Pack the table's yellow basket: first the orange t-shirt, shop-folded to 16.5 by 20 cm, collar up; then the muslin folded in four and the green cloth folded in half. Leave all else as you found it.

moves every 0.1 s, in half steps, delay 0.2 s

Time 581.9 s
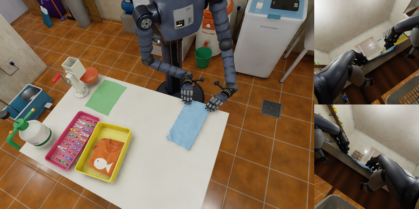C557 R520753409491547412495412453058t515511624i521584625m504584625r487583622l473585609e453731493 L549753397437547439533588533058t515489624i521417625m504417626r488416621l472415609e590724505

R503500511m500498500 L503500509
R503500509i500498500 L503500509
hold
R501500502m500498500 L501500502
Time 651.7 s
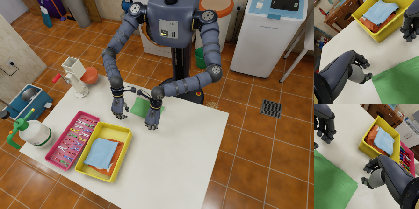C557 R422736387511599513476515404021t515529624i521565625m504565625r487565622l472567609e394700478 L462736370498599516540486590021t515471625i521435625m504435626r487435622l473433609e550689411

R510500514502468501500 L506500516
R510500514502468501500 L502500520
R512500514502468501500 L502500520
R514500515502468501500e493492504 L502500521
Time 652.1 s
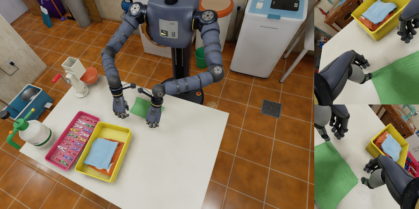C557 R424736390506598516500516401021t515529624i521565625m504565625r487565622l472567609e392700480 L463736373498599516540486591021t515471625i521435625m504435626r487435622l473433609e552689411

R516498515502468501500 L502498521502498499500
R520496517502468501500 L503498524502496499500
R521498519502468499500 L503498526502496499500
R521498521502468499500 L503500526502496499500
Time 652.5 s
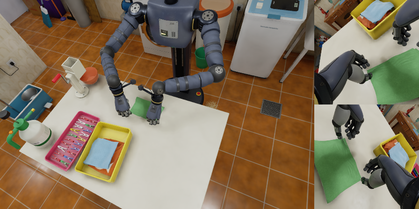C557 R427736393501598519523518404021t515529624i521565625m504565625r487565622l472567609e391699480 L464736378498599517539485591021t515471625i521435625m504435626r487435622l473433609e553690411

R523500522502468501500 L503498526502496499500
R524500524502468501500 L502500528503496497500
R527502527502466501500 L503500530503494497500e502494499
R529502528502466501500 L503502532505494497500
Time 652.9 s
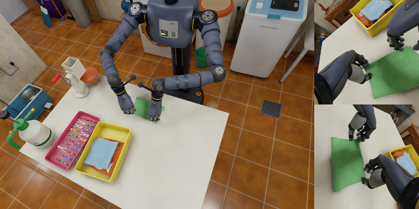C557 R432736398497598520545519413021t515529624i521565625m504565625r487565622l472567609e391699480 L464736384499598519536483592021t515471625i521435625m504435626r487435622l473433609e554690412

R529506528502470501500 L503504530505494497500
R522516523502478501500 L501516525505496497500
R514524515502486501500 L501524517502496499500
R506524506 L500524508
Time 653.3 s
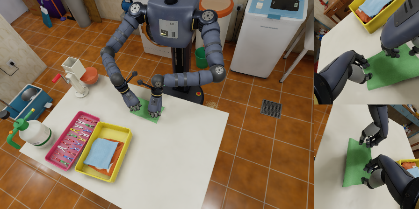C557 R437738403492598520563520425021t515529624i521565625m504565625r487565622l472567609e392700481 L465738390500598522531479593021t515471625i521435625m504435626r487435622l473433609e554690412

R504518501500498500500 L499518502
R500510500 L500510500
hold
hold
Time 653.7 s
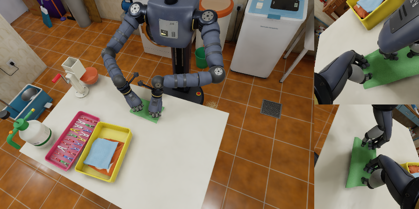C557 R438742404491598520565521427021t515529624i521565625m504565625r487565622l472567609e392702481 L465742391500598522530479593021t515471625i521435625m504435626r487435622l473433609e554693412

L500500500
hold
R499506502 L500506500
R499512502 L502510501
R499512502
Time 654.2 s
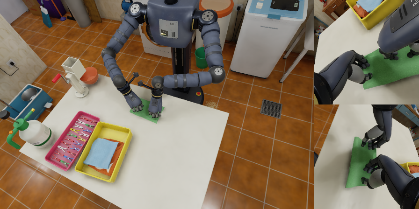C557 R438742404491598520565521427021t515529624i521565625m504565625r487565622l472567609e392702481 L465742391500598522530479593021t515471625i521435625m504435626r487435622l473433609e554693412

R499510502 L500502500
R499510502i500500501m500500501 L499502502
L499504502
hold
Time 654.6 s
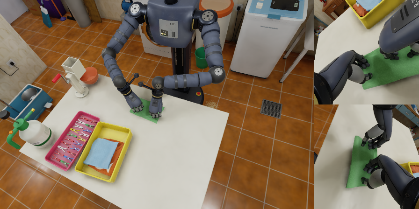C557 R438743404491598519565520427019t515529624i521564625m504564624r487565622l472567609e392703482 L465743392500598522530479593021t515471625i521435625m504435625r487435622l473433609e554693413

Lm499500500
Rm500502501
Ri501503501
Rm500502502
L500504500
R499510504i500504501m500503502 L500506500
L498506499500502500500m500499501
R501508504502504501500 L499506498500504500500
R500508506502508501500m499503501 L499506498501508498500
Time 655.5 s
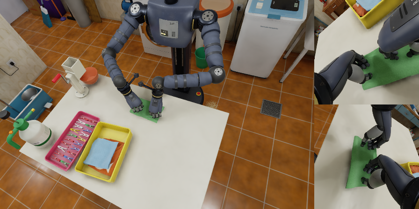C557 R438743404491598519565520427019t515529624i521563625m504564625r487565622l472567609e392703482 L465743392500598522531480593021t515471625i521436625m504436625r487435622l473433609e554694413

R502508509502512501500i500504500 L497506495502512499500m501497502
R503508511504516499500m500503501 L495506494502516501500i500498501
R505508512504520499500 L495506494500518500500m501496502
R506506514502522501500 L495506494500522500500i500497501m500495502
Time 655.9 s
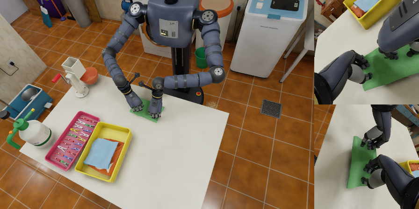C557 R439743405492598519560520423021t515529624i521565625m503565625r487565622l472567609e391704483 L465744391501598522537479591019t515472625i521437625m504438624r487435622l473433609e554693413

R507506517502524501500 L494506494502524501500m500494502
R509506517502524501500 L494508494502526501500i501496501
R509506517502526501500i501500500 L494508494500526500500i501495501m499493502
R509506517502526499500i501500500 L493508496501526498500
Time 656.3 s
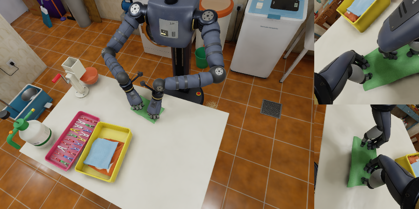C557 R441743408496598521547520414022t515529624i521567625m504565625r487565622l472567609e390705486 L464744390504598521551480583019t515472625i521437625m505438625r487435622l473433609e555693412

R509506517502524499500i501499500 L492508498501524498500i500495501m499493503
R510506516502522501500 L494508500502522501500i500495501m500493503
R509506511502518501500i499498500 L496510501502518501500m500493503
R508506509502514499500 L496510499500514500500
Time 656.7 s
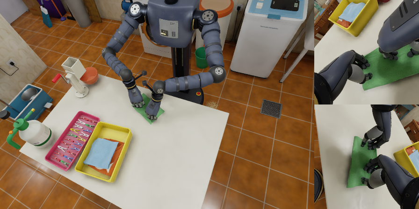C557 R443743412500598521531520407021t515529624i522566625m504565625r487565622l472567609e390707488 L463743389509598519565480573020t515472625i521436625m504436625r487435622l473433609e554692412

R506506508502510499500 L496510501501510498500m500493503
L498510501502506499500m500492503
R499506502502502501500m500501501
L500510500
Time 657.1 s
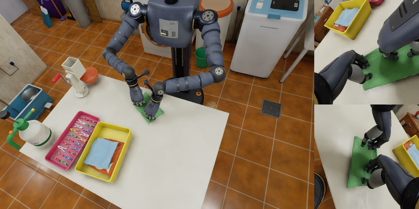C557 R445743414502598521522520405020t515529624i521565625m504565625r487565622l472567609e390708489 L462743389510598518572480567021t515472625i521435625m504436625r487435622l473433609e554692412

hold
hold
R500508500500504500500 L498510499502502499500
R501510502500506500500 L498510499502506499500
R505508506502510501500 L498510499502510499500
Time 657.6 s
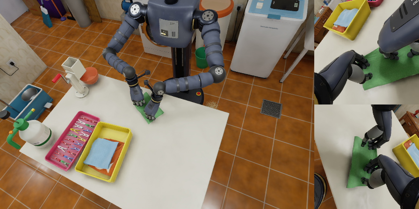C557 R445743414502598521521520404020t515529624i521565625m504565625r487565622l472567609e390708489 L462743389510598519572480566021t515471625i521435625m504436625r487435622l473433609e554692412

R505508510502514499500m500503502 L496510501502514499500
R509508511502518499500 L493510502502518499500i500498501m499492503
R512506514502520501500 L493510504501520498500
R514506517502522501500 L492510506501522498500
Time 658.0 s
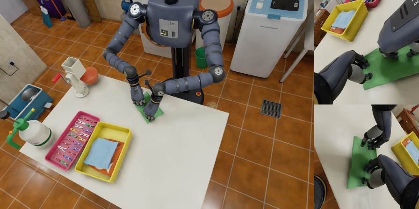C557 R446743415504598520513519403020t515529624i521564625m504564625r487565622l472567609e390710489 L461743389512598518577479560021t515471625i521434626m504436625r487435622l473433609e553692412

R516506517502524499500 L494510506502524499500i500498500
R516506517502526499500 L493508508502526499500
R516506517502526499500 L491508510502526499500i500499500
R518506518502524501500 L491508510502526499500m501492503
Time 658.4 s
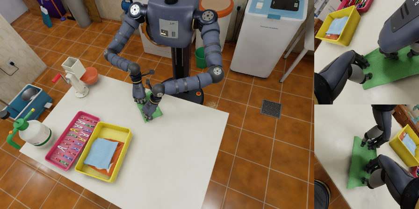C557 R449743418507598519497519402020t515529624i521564625m504565626r487565622l472567609e392712489 L460743390515598516586479547022t515471625i521434626m503435625r487435622l473433609e551692412

R518504518502524501500 L493508510500526500500
R518504518502526499500 L492508512500526500500i501500500
R518504516502526499500 L492508514502526499500m500493502
R518504516502526501500 L492508514502526499500i500501500
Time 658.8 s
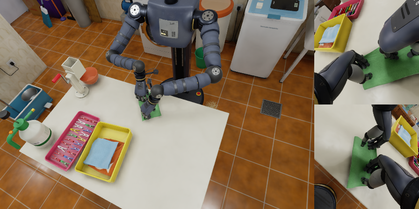C557 R453743421510598518479519404020t515529624i521564625m504565626r487565622l472567609e395715488 L459743392518598512593479530022t515471625i521434626m504435626r487435622l473433609e549692412

R516504515502526501500 L492508514502526499500
R518504516502526499500m500502500 L493508517502526499500
R519502514501524498500 L493508517501526498500
R519502514500524500500m500501500 L492508519500526500500i500501499m500494502
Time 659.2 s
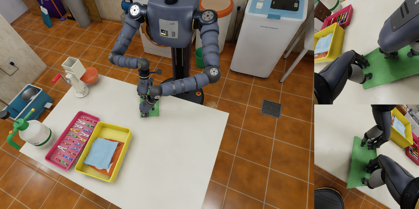C557 R457743424514598516461520410020t515529624i521564625m504565626r487565622l472567609e400717486 L457743395520597509597479512022t515471625i521435626m504434625r487435622l473433609e547692412

R517502513502526501500 L492508519502526501500
R517502512502524501500 L494508519502524499500
R517502512500522500500 L495508517501522498500m500494503
R515502511500520500500m500499500 L495508517501522498500i500499501
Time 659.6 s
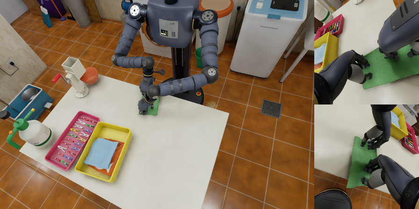C557 R461743427517598513445520419021t515529624i521564625m504566625r487565622l472567609e405720485 L455743398521598505598479494021t515471625i521436625m504435625r487435622l473433609e544693413

R514502510501518498500 L497508518502520499500
R510502507500516500500 L497508516502516499500
R511502505500512500500 L498508512501514498500
R508502502502510501500 L497508510501512498500
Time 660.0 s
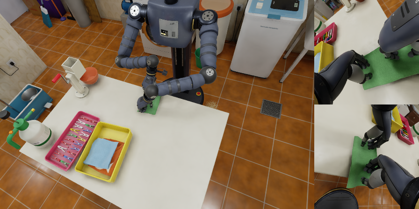C557 R464743429519598510434520428020t515529624i521564625m504565625r487565622l472567609e409722483 L454743401522598502596479480021t515471625i521435626m504435625r487435622l473433609e542693413

R505502504502508499500 L497510510501510498500
R503502503500506500500
R501504502 L500508506502504499500i500499500
hold
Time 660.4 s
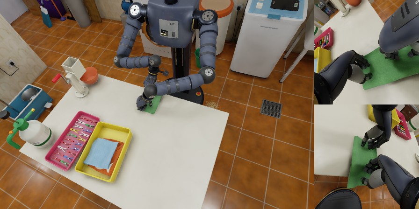C557 R466743430519598509429520433020t515529624i521564625m504565625r487565622l472567609e408717480 L454743403522598500594479473020t515471625i521436625m504436625r487435622l473433609e541693413

Lm499493503
hold
Rm500501501 Lm499492503
R500502500t500495500i500506500m499506501r500505500l500505500e490482493 L502506501t500503500i500495500m500488503r500496500l500496500
R500494500t500486500i501516500m499517501r500513500l500513500e486472485 L502500501t500512500i500485500m500478502r500489500l500488500
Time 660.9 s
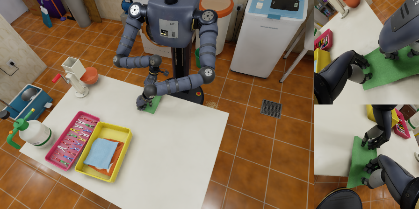C557 R466743430519598509428520433020t515529624i521564625m504564625r487565622l472567609e407717479 L454743403522598500594479471021t515472625i521436625m504436625r487435622l473433609e541693413

R498484499t500482501i501523500m500521501r500513500l500515500e486470485 L502490501t500517499i500480499m501469500r501486500l500485500
R496476499498496499500t500486500i500515500m500522499r500512500l501511500e483466487 L504476501502496501500t500514500i500486500m501471499r500488500
R492470498494490500500t500493500i500505500m501509499r500507500e477468493 L505466504503492505500i500494500m501479498r500491500l500494500
R487474500487482500500m500499500l500503500 L511468505505486512500t500503500m500502499l500496500
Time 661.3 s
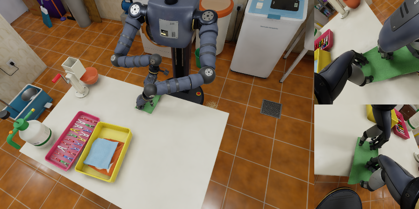C557 R465740430519598508429519432057t515513625i522585625m504585626r487579622l472582609e404710476 L454741403522598501594479472058t515486624i521417625m504408626r488421622l473418609e542692413

R482482503482476503500i500498500m500495500 L518476510507482517500i500501500m499512500
R479490502480474504500m500496500 L522486511509478519500m499514501l500499500
R477494501480474504500 L522490511509478519500
R476494503478474504500 L522492511509476519500
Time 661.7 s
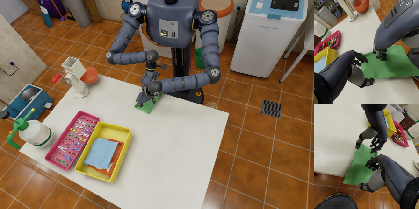C557 R462736430516599500441509420058t515511624i521583625m504584625r487583622l472585609e396706480 L457735405510599508598491484059t515489624i521417625m504414625r487416622l473414609e552694413

R478494504476474503500 L523492513509476519500
R479494506476478503500 L523494513508476521500
R481494507476482503500 L525494514510476524500
R483492509474486503500 L524494516508476523500
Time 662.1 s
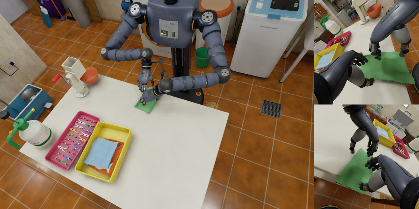C557 R457735430514598486456493410057t515511624i521583625m504584625r487583622l472585609e387704489 L461734408493599514600507501057t515489624i521417625m504417626r487416622l473414609e565699416

R484492510474488503500 L524494518506476523500
R484490512474490503500e472494546 L524494518506476523500
R485490514475492501500e473494546 L524494518504476522500
R488490513473494500500e479500548 L524494518502474521500
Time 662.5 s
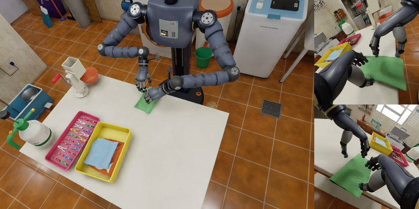C557 R453733432514594469466475409057t515511624i521583625m504584625r487583622l472585609e380703499 L466732411473595516595523520057t515489624i521417625m504417626r487416622l473414609e579703422

R488492513472494502500 L523494520499474523500
R489494515472494502500 L523494520497476522500
R489494515472494502500 L523496522497476522500
R492494514472496502500 L520498525495476524500
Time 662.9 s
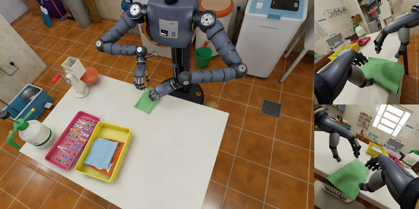C557 R451731434515586451471457415057t515511624i521583625m504584625r487583622l472585609e376704510 L470730415455589509584539537057t515489624i521417625m504417626r487416622l473414609e591707430

R493496515472496502500 L519498527494478525500
R497498516470496501500 L521500527492478525500
R500500515470496503500 L520502529491480524500
R503504518472496504500e501514530 L520504537486482525500
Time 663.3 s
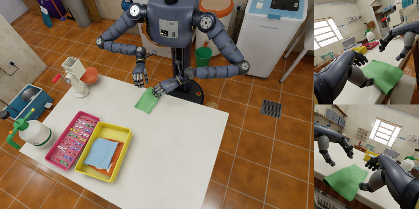C557 R449729437515574435474439425057t515511624i521583625m504584625r487583622l472585609e374706521 L474729420439579497568554548057t515489624i521417625m504417626r487416622l473414609e599717445

R506506521472496504500e505514525 L519508541484482524500
R511510526474498505500 L520512544483480522500
R514512531475498505500 L520514546482480519500
R515514532475498505500 L518518545482482519500
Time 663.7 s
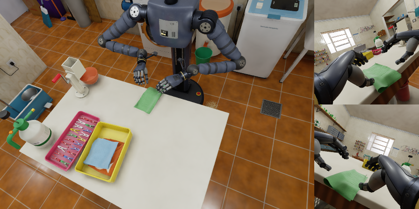C557 R451730441515560421478424438057t515511624i521583625m504584625r487583622l472585609e376710527 L478730428427566480550571550057t515489624i521417625m504417626r487416622l473414609e601731472

R516516530475500507500 L517522541480482519500
R515518526477500508500 L514524536480482517500
R516518524477500506500 L511524533480482517500
R513522519477500506500 L508528523480484519500
